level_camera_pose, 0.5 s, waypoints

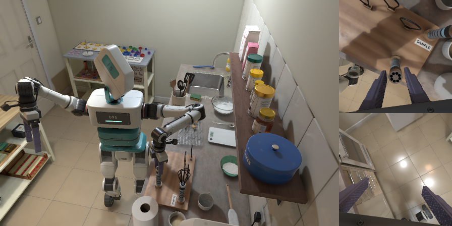R -598 784 747, -1 94 -34, -68 25 69, 128. L -20 1018 806, 0 100 0, 41 0 -91, 41. Base. Camera 1193, 2 61 79, 100 -4 0
R350696437499594466432525569128 L495755451500600500541500409041 B500500500

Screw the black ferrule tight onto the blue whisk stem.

R351696437 L495754451500600500550500413041
